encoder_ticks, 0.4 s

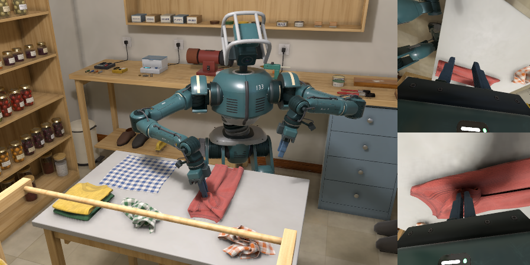R joints 76 54 -84 101 87 -72 -23, 483 -212 833, 11 25 -96, -93 37 -1, 4. L joints 89 43 -77 113 101 -89 -30, 397 102 961, -4 -25 -97, 98 -20 1, 39. Torso joints 324. Base. Camera 1729 -278 1661, -91 3 -41, 5 100 -2
2915,2668,1094,3203,3035,1233,1789,4,3057,2533,1177,3336,3201,1037,1708,39,324,0,0,2048

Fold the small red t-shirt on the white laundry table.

2915,2618,1094,3179,3021,1231,1815,0,3057,2533,1177,3336,3201,1037,1708,39,324,0,0,2048
